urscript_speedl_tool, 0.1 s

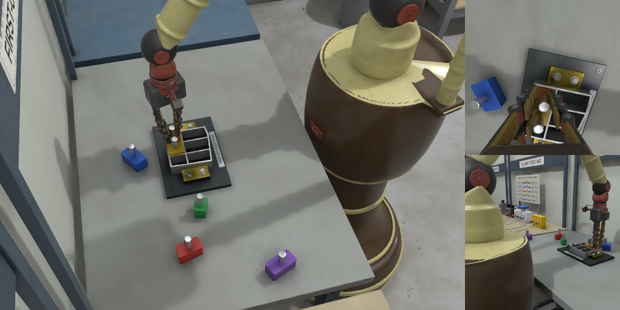R -159 978 894, 0 100 0, 87 0 48, 25. Camera 1866, 0 77 64, 100 0 0

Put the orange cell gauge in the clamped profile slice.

speedl(in_tool([0.000, -0.002, -0.058, 0.00, 0.00, 0.00]), a=5)
rq_move(206)
